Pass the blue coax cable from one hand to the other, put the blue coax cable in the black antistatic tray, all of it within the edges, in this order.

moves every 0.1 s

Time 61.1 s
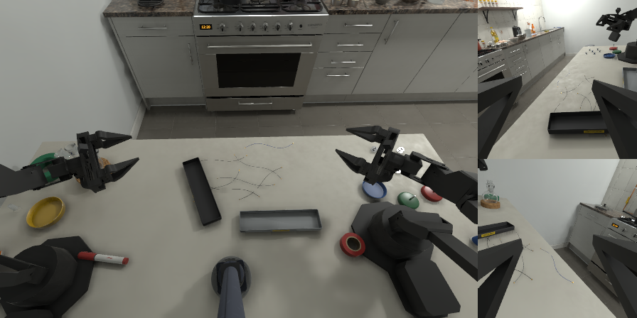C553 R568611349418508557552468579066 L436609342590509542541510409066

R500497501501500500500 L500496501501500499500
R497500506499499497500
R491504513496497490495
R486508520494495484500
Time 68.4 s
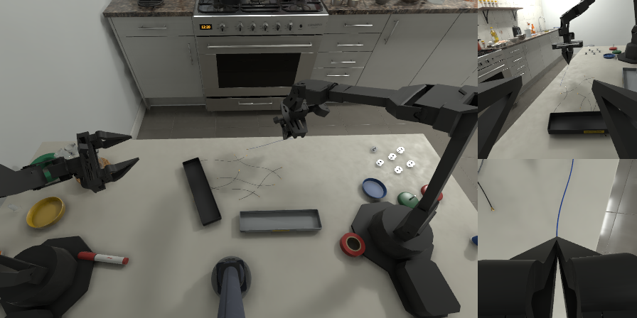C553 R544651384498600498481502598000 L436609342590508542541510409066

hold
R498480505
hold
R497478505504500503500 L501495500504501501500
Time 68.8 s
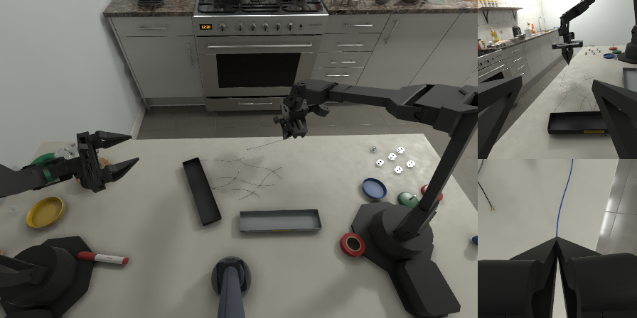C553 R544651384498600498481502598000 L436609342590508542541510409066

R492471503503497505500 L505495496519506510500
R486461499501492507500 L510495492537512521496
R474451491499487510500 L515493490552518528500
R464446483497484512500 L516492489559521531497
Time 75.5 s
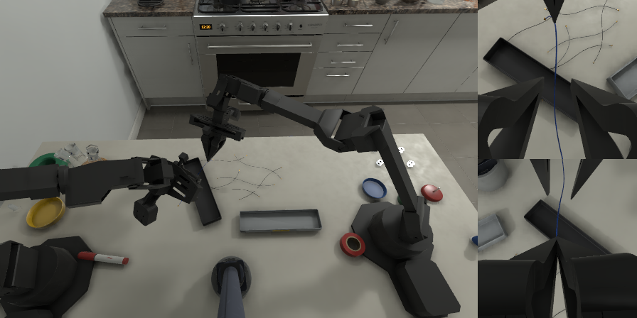C553 R480627343476582448408499540000 L470631332532584543584496447025

hold
hold
L501500500
L501499500500500500475
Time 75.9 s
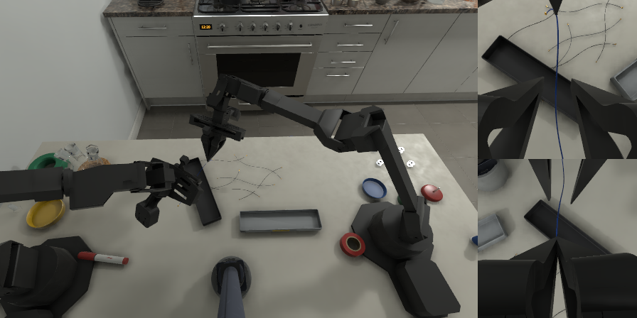C553 R480627343476582448408499540000 L469632332531584544585496447025

hold
hold
hold
hold
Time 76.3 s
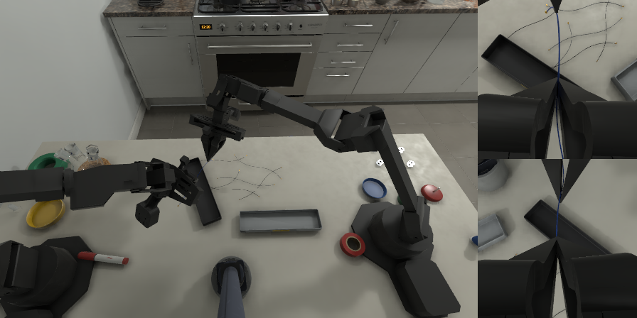C553 R480627343476582448408499540000 L469633332531584544585497447000

hold
R499492498500499502522
hold
hold
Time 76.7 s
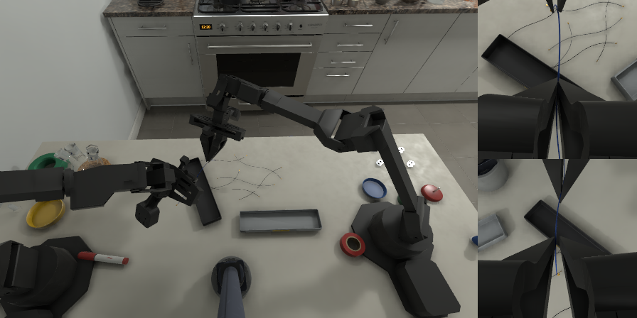C553 R480627343476582448408499540009 L469633332531584544585497447000

hold
hold
hold
R499490500
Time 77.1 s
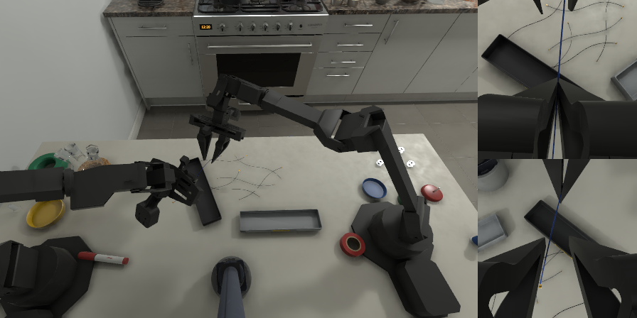C553 R480627343476582448408499540022 L469633332531584544585497447000

R502482507
R506473516501500502508 L501498501
R512465530 L500499506500494500500
R516463540500501502515 L499502512498487500500
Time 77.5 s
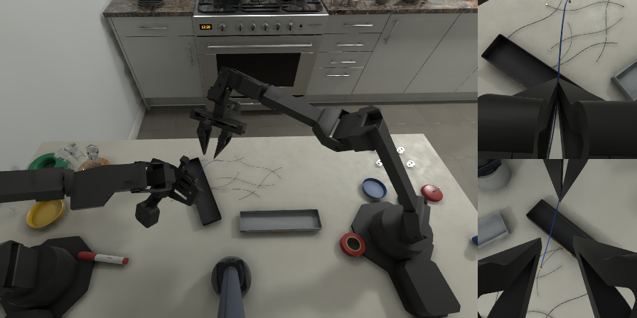C553 R482622347477582448408499539030 L469633332530585544585497448000

R517470537 L500503516498483500500
R514479525501500502500 L501504517498482500500
R508486512 L502503514499485500500
L502500510
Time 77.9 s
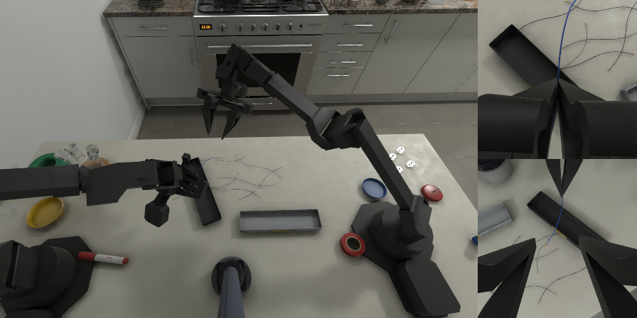C553 R486616356476582448408499540040 L469636336521586546593496464000

hold
L502495504501498499500
hold
R501494500
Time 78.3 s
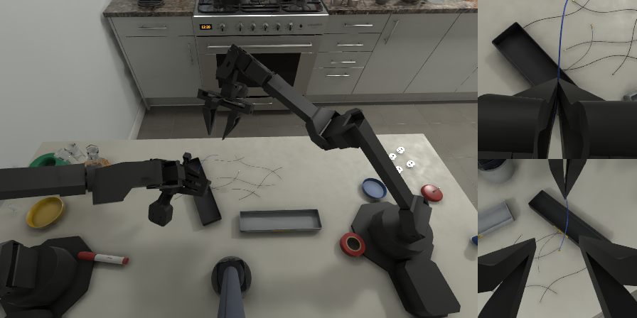C553 R486616356476582448408498540040 L468637337519587546595497468000

L503494503
hold
hold
hold
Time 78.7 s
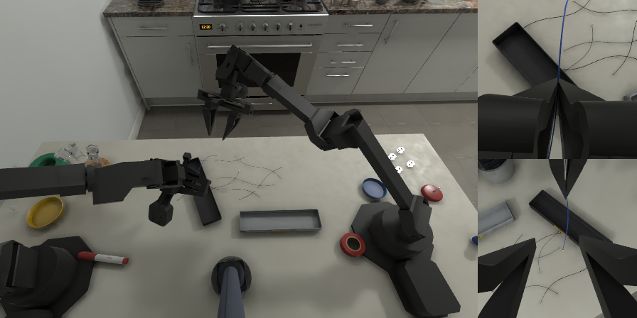C553 R486617356476582448408499540040 L468637337518587546595497468000

hold
hold
hold
hold
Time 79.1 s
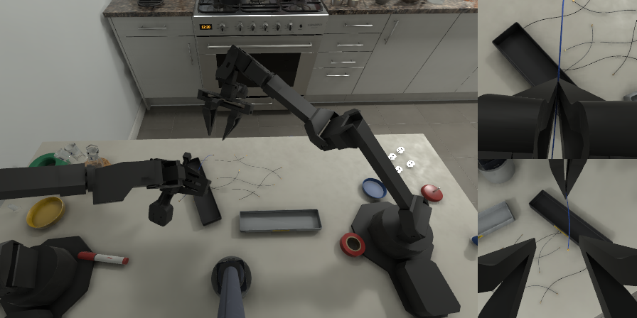C553 R486617356476582448408499540040 L468637337518587546595497468000

hold
hold
hold
hold
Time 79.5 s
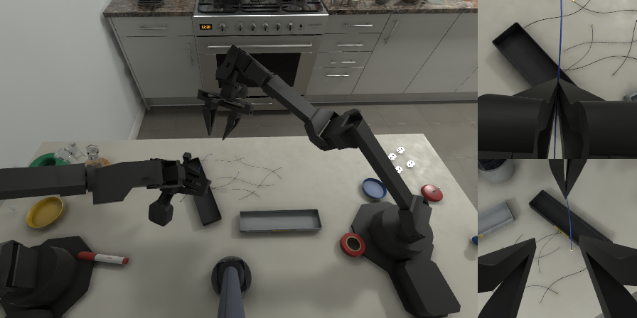C553 R486617356476582448408499540040 L468637337518587546595497468000

hold
hold
hold
hold
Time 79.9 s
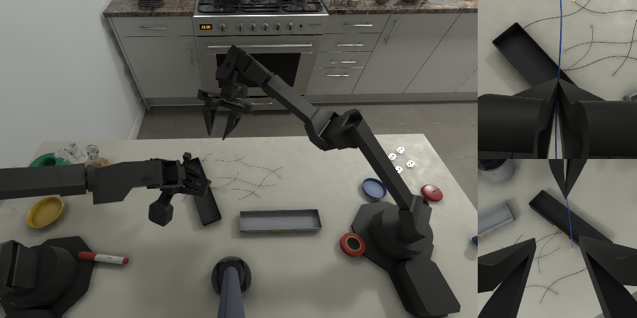C553 R486617356476582448408499540040 L468637337518587546595497468000

hold
L503497507500492499500
L502500511499485499500
L501505513498479500500
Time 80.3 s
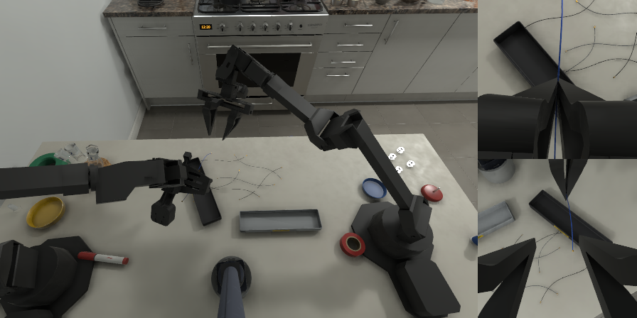C553 R486617356476582448408499540040 L469637338516587547597496474000

L500508513498477500500
L500510511498476500500
L501511509498476500500
L501512507498476501500
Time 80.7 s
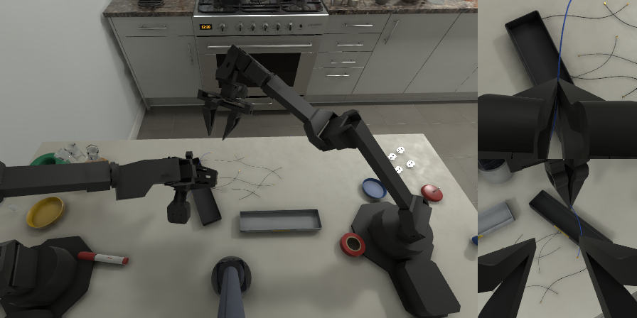C553 R486617356476582448408499540040 L468641340503589546600497500000

L501512506498476501500
L500511504498477500500
L500510503498479500500
hold
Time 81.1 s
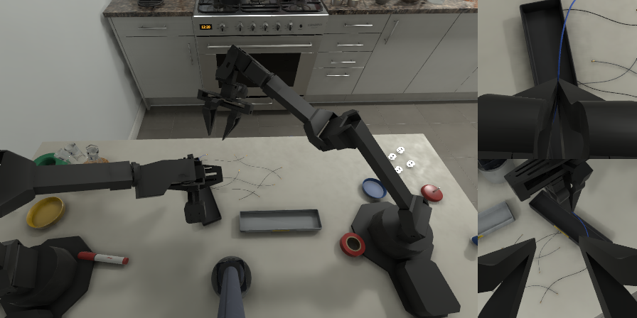C553 R486617356476582448408499540040 L467647341490590543597499525000

L502501503499492499500
hold
hold
L502495502
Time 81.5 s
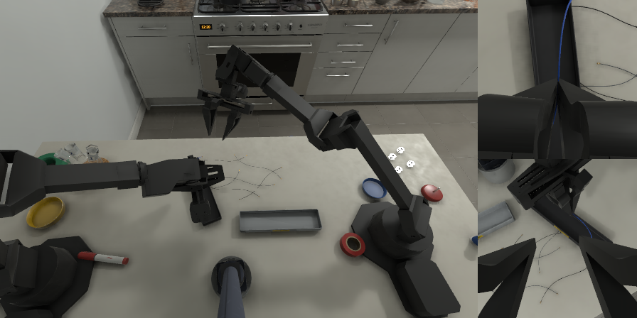C553 R486617356476582448408499540040 L467648341487590541595500531000

hold
hold
hold
hold
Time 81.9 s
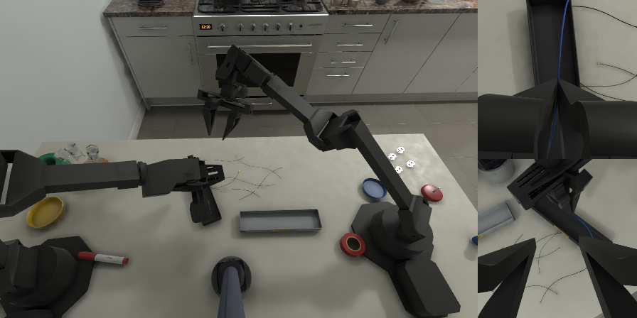C553 R486617356476582448408499540040 L467648341487590541595500531000

hold
hold
hold
hold
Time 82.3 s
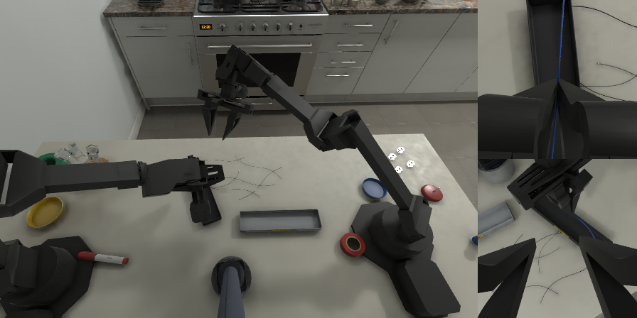C553 R486617356476582448408499540040 L467648341487590541595500531000

hold
hold
hold
hold
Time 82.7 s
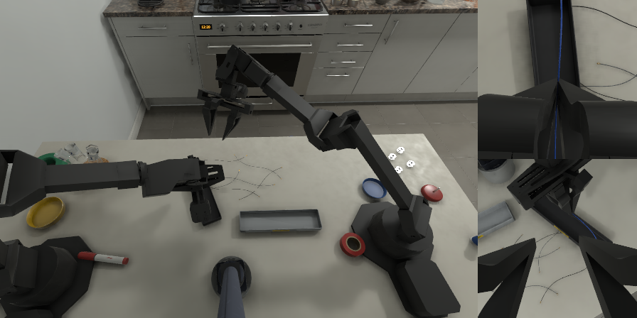C553 R486617356476582448408499540040 L467648341487590541595500531000

hold
hold
hold
hold
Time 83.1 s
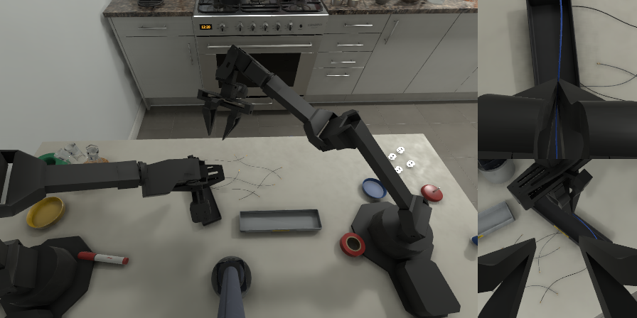C553 R486617356476582448408499540040 L467648341487590541595500531000

hold
L501501498501500499500
L501508495501501500500
L501518492
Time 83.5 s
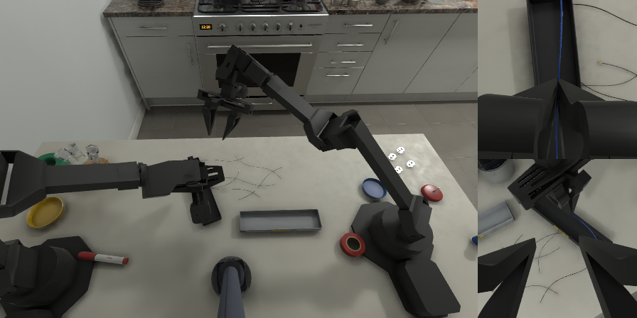C553 R486617356476582448408499540040 L467649341487590541595500532000

L501525491500502501500
L502527493
L502525495
L502521497
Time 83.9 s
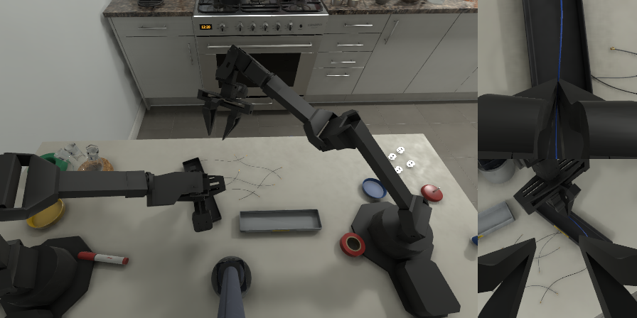C553 R486617356476582448408499540040 L467658339486590540595501531000

L501516498
L501510499
hold
L501501500
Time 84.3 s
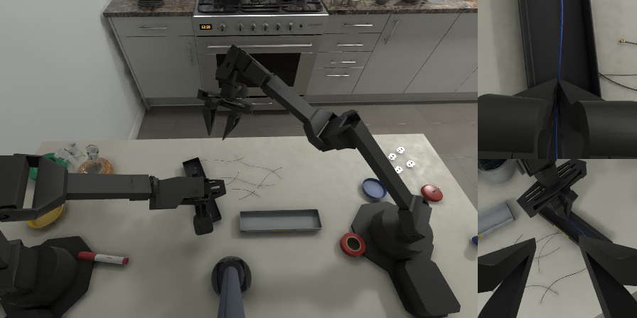C553 R486617356476582448408499540040 L467661338486590540595501531000

hold
hold
hold
hold
